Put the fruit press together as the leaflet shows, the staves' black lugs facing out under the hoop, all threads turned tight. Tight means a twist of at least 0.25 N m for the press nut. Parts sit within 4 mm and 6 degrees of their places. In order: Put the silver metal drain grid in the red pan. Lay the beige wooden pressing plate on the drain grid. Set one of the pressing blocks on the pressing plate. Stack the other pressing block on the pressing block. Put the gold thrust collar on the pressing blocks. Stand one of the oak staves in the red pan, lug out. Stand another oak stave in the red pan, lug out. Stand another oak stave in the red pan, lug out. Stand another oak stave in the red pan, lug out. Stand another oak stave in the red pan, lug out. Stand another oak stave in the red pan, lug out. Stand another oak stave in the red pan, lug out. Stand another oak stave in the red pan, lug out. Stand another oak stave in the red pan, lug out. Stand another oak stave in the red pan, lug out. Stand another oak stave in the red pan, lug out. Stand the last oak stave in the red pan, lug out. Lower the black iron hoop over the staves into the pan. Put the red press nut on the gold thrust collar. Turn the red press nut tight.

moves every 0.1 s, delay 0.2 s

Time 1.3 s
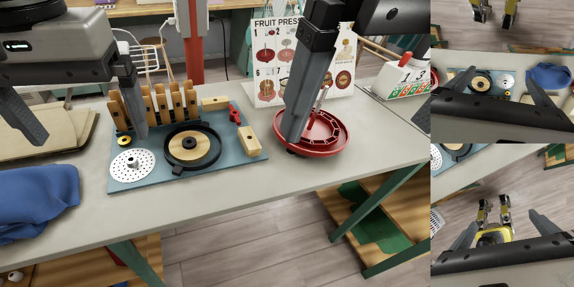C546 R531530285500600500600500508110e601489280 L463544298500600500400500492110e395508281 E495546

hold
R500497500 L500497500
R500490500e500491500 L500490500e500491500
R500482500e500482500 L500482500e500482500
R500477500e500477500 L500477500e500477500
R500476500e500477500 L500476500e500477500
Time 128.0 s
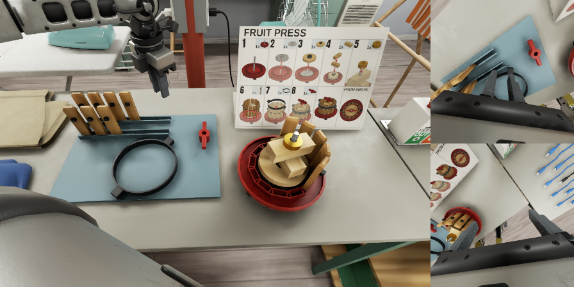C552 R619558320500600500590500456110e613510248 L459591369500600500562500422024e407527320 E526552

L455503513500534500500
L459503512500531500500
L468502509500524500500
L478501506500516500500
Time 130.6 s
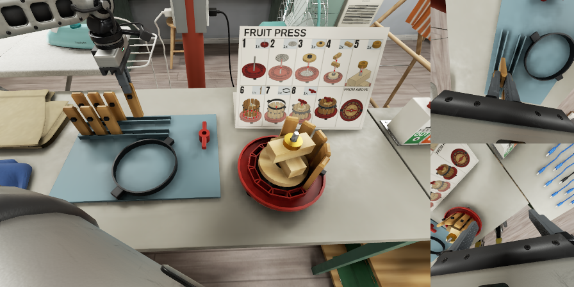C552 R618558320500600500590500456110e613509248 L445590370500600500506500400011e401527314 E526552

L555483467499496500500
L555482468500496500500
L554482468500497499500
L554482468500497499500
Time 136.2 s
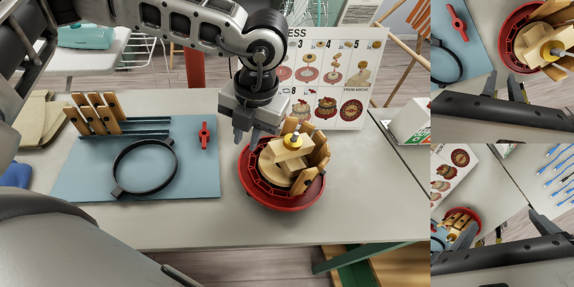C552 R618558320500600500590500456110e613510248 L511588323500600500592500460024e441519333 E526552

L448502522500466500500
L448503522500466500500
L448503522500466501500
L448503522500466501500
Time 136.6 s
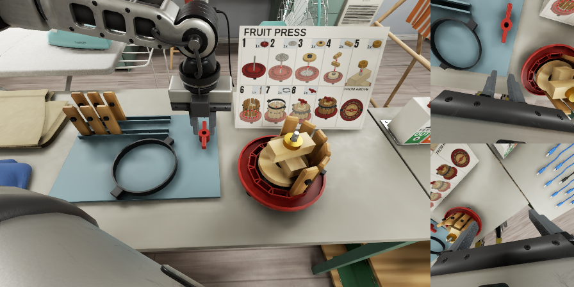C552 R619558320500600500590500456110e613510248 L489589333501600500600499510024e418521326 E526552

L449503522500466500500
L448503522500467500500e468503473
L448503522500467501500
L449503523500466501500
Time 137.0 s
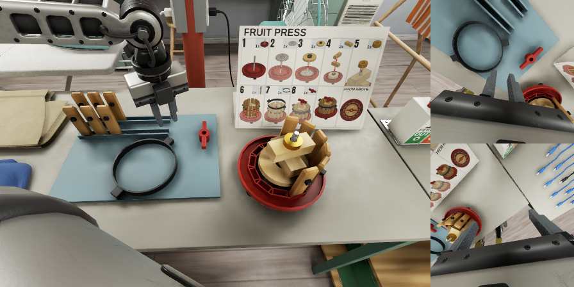C552 R618558320500600500590500456110e613510248 L466590342501600500582500557024e401524314 E526552

L448503522500466501500
L448503522500466500500
L449503522500466500500
L451503522500467500500
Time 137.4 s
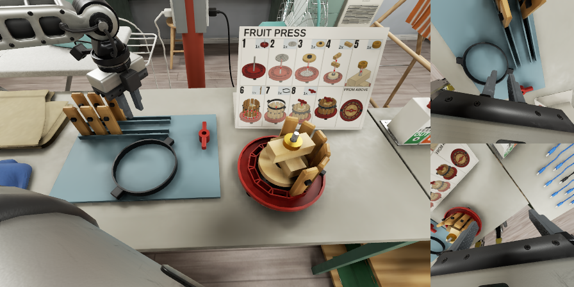C552 R618558320500600500590500456110e613510248 L444592352500600500544500590024e391527304 E526552

L456502519500471501500
L466502514500478501500
L479501509501486501500
L491500505501494500500
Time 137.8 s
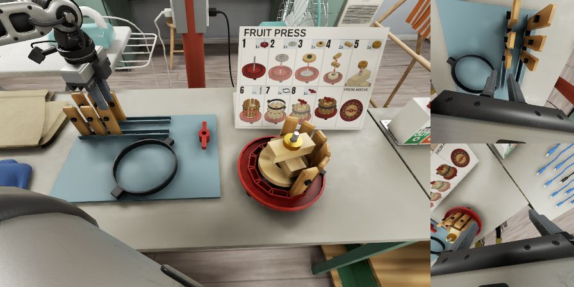C552 R619558320500600500590500456110e613510248 L426593360500600499502501600024e388528299 E526552

hold
L500500500
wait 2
L500509500
L499517500
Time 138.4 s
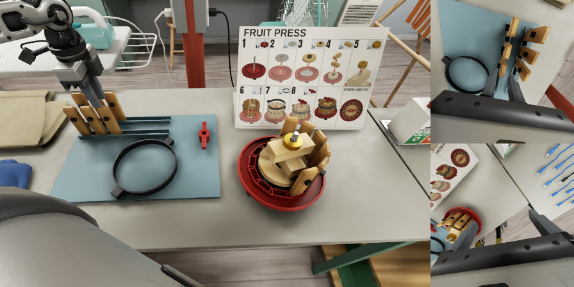C552 R619558320500600500590500456110e613510248 L423593361500600500497500600024e388528299 E526552

L499521500
L500519500
L500513500
L500506500500500500476
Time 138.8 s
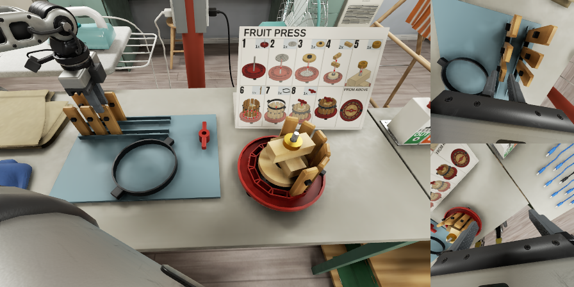C552 R618558320500600500590500456110e613510248 L423600361500600500497500600024e388529300 E526552

L500502500
hold
hold
L501499500
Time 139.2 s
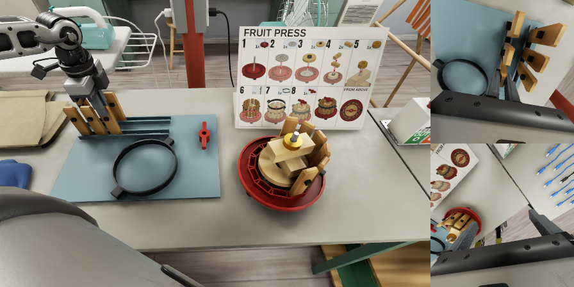C552 R618558320500600500590500456110e613510248 L423602361500600500497500600011e389529300 E526552

L501487500
L504475500500502500500
L519475497500513500500
L536483494500526500500
L546491493500533501500
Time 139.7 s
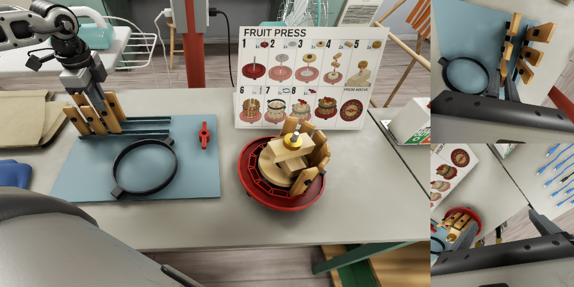C552 R619558320500600500590500456110e613510248 L426595361500600500505500600011e389528300 E526552

Re500500500 L549495493500535500500e516492521
L549496493499535500500
L549495493500535500500
L549497492500535500500
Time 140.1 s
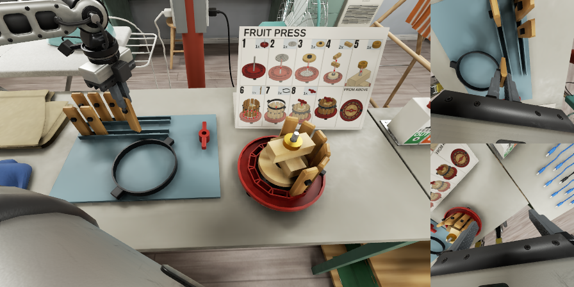C552 R618558320500600500590500456110e613510248 L446591358499600500553500585011e395525309 E526552

L549496493500535499500
L549496493499535499500
L549496493500535500500
L549496493500534500500e534492522
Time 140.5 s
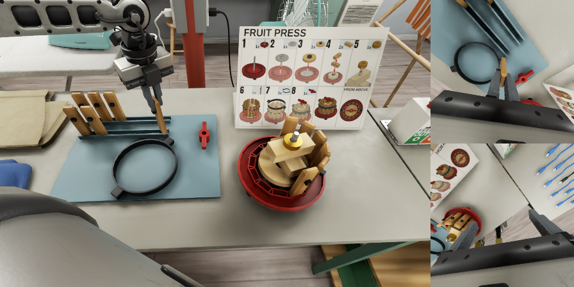C552 R618558320500600500590500456110e613510248 L468590354500600500589500546011e406523319 E526552

L549496493500534499500
L549496493500535499500
L549496492500535500500
L549496493500535500500
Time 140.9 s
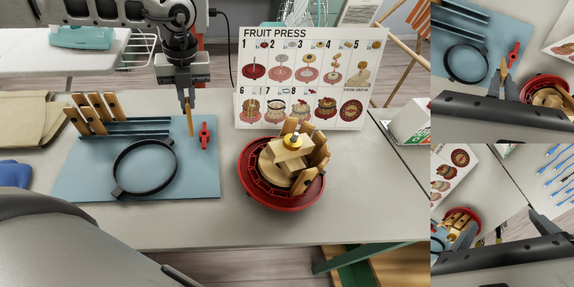C552 R618558320500600500590500456110e613510248 L489589351500600500600500496011e422521328 E526552

L548496493500535499500
L548496493500535499500
L549496493500535500500e545497506
L549496492500535500500e546496503
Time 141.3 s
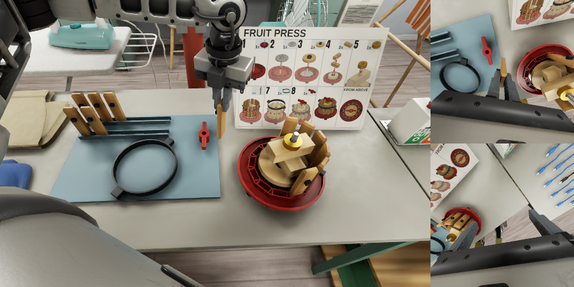C552 R618558320500600500590500456110e613510248 L510587348500600500585500447011e440521333 E526552

L549496493500535499500
L548496493500534499500
L543499493500531500500
L529509496500521500500
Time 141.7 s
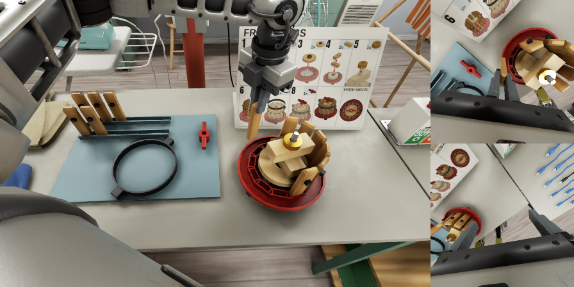C552 R618558320500600500590500456110e613510248 L531585344500600499547500412011e460521333 E526552

L513518498501511499500
L503515500
hold
L500501500
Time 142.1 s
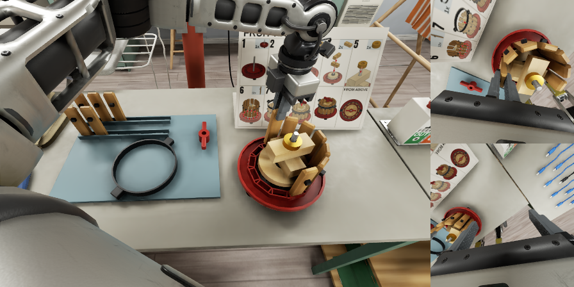C552 R618558320500600500590500456110e613510248 L539590343500600500528500404011e468524332 E526552

hold
hold
hold
L500500500
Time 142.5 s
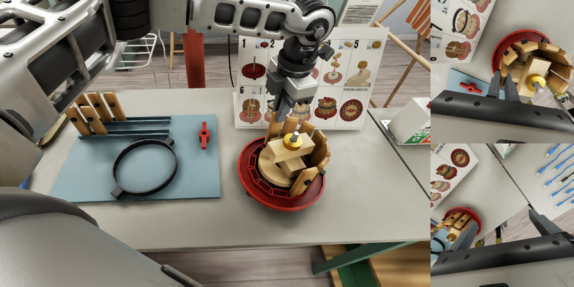C552 R618558320500600500590500456110e613510248 L539590343500600500528500404011e468524332 E526552

L499502500
L498504500
L499505500
L500506500
L500506500
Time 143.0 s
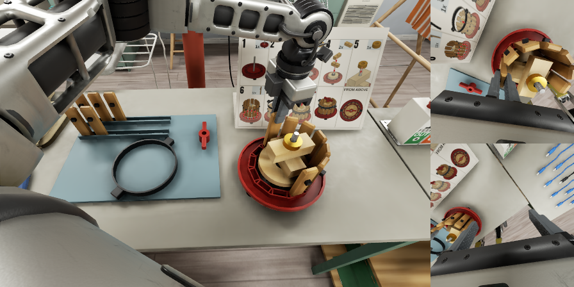C552 R618558320500600500590500456110e613510248 L538592343500600500528500404011e468525332 E526552

L500506500
L500505500
L500505500
L500506500
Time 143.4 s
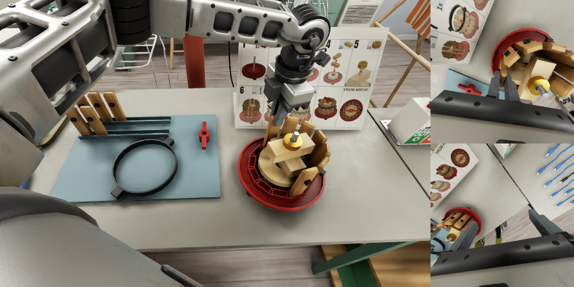C552 R618558320500600500590500456110e613510248 L538594343500600500528500404011e468526332 E526552

L500506500
hold
hold
L500501500500500500510
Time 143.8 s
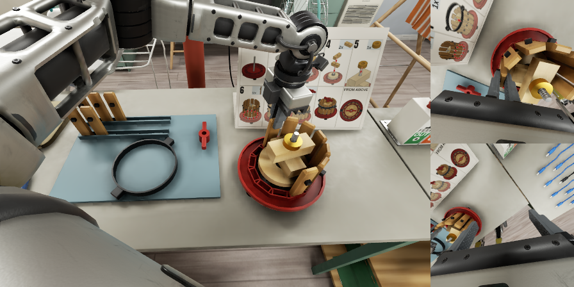C552 R618558320500600500590500456110e613510248 L538596343500600500528500404011e468527332 E526552

L500501500500500500506
hold
hold
L500496500
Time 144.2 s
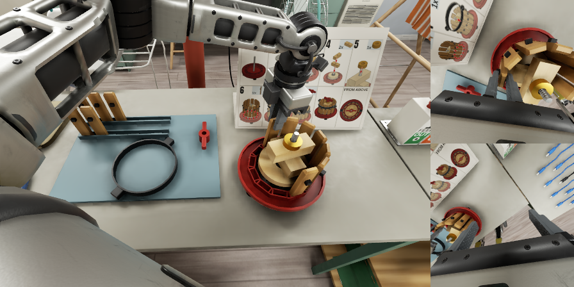C552 R618558320500600500590500456110e613510248 L538597343500600500528500404017e468527332 E526552

L498484500
L492474502500501500500
L471477508499502500500
L451486514499503500500
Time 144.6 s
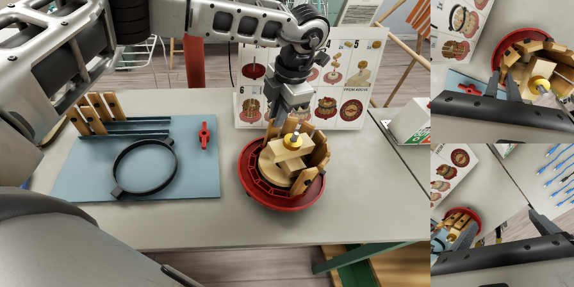C552 R618558320500600500590500456110e612510248 L537591343500600501528500404017e466524332 E526552

L439495518500503500500
L436501518500504501507
L435504518500504501500
L435504518500504500500e445501489
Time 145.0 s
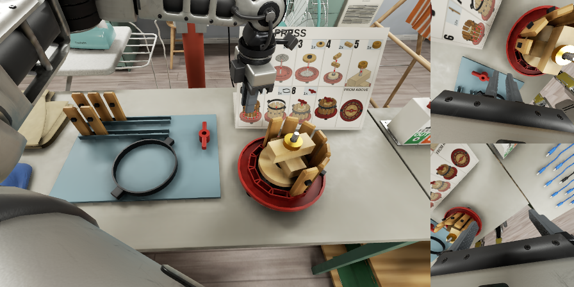C552 R618558320500600500590500456110e613510248 L513587350500600500523500403021e444522333 E526552

L435504518500504500500e448500485
L436504518499504501500e454502483
L436504518499504501500e458504481
L435505518500504501500e459505478
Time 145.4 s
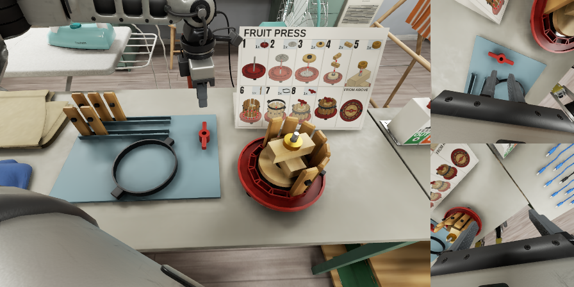C552 R619558320500600500590500456110e613510248 L485589358500600500517500401024e421523328 E526552

L435504518500504500500e463505477
L436504518500504500500e468504477
L436504518500504501500e474503479
L436504519500504501500
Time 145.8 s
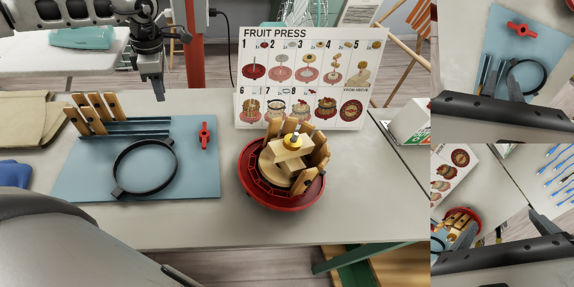C552 R619558320500600500590500456110e613510248 L458591366500600500511500401024e405525318 E526552

L437503518500504500500
L442503516500504500500
L455503512500503501500
L470502509500502501500
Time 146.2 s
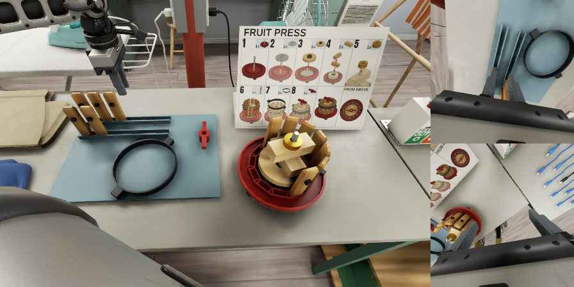C552 R619558320500600500590500456110e613510248 L431592374501600499505499400024e397527311 E526552

L485501505
hold
hold
hold
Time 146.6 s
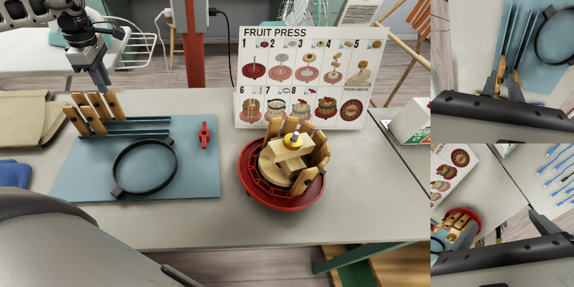C552 R618558320500600500590500456110e613510248 L423593376500600499504499400024e396527310 E526552

hold
L499508501501500500500
L499517501501499500500
L499521500
L500519500
L500513500
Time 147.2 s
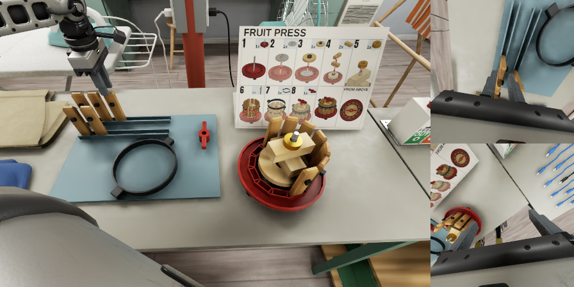C552 R618558320500600500590500456110e613510248 L422597377500600500504500400024e397528311 E526552

L500507500500500500476
hold
hold
hold
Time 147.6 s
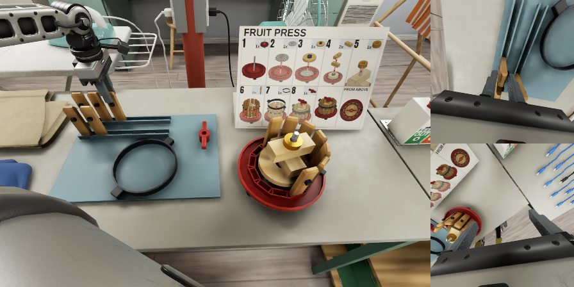C552 R618558320500600500590500456110e612510248 L422602377500600500505500400011e397529311 E526552

L500498500
L500486500
L504475497
L519475484500502500500
L536481470500503500500
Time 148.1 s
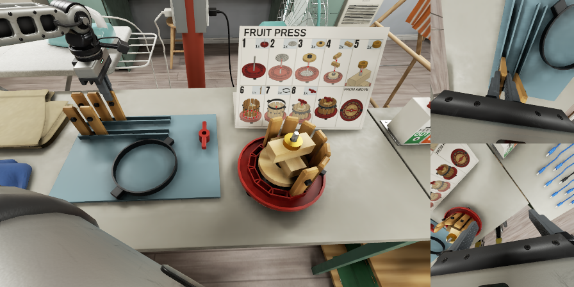C552 R618558320500600500590500456110e613510248 L422598376500600500505500400011e396528310 E526552

L547488462500503500500
L550492460500503500500e498497497
L552494459499504499500e504495502
L553494460499504499500e508495509
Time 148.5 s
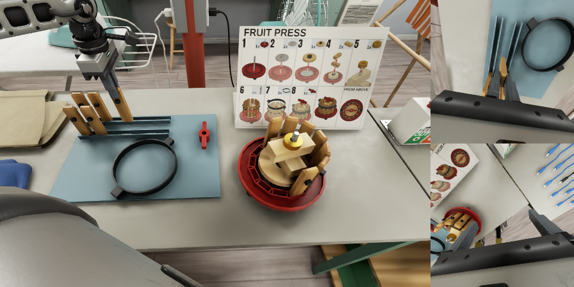C552 R618558320500600500590500456110e613509248 L438591364499600501500501400011e394527307 E526552

L554494461499504500500e513497515
L554493463499504500500e519496520
L555494464499504499500e526492524
L556494465500504499500
